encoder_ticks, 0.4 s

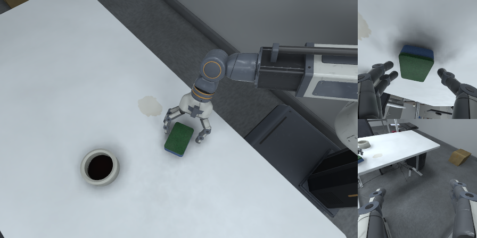R joints 3 86 15 53 -60 11, 604 -29 216, 49 66 -56, 83 -55 8, 126, tips 0 -75 146, 12 74 147, -12 74 147. L joints 33 74 70 -31 -68 7, 414 543 42, -14 48 -87, -87 -47 -12, 86, tips 0 51 145, 12 -56 145, -12 -48 147. Torso joints 616. Camera 270 745 726, 25 -30 -92, -68 -73 5
2081,3024,15,2646,1364,2173,126,0,-75,146,12,74,147,-12,74,147,2423,2896,70,1699,1272,2130,86,0,51,145,12,-56,145,-12,-48,147,616

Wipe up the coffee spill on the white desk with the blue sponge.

2081,3024,15,2646,1364,2173,126,0,-75,146,12,74,147,-12,74,147,2415,2947,59,1708,1224,2108,85,0,51,145,12,-51,147,-12,-51,147,616
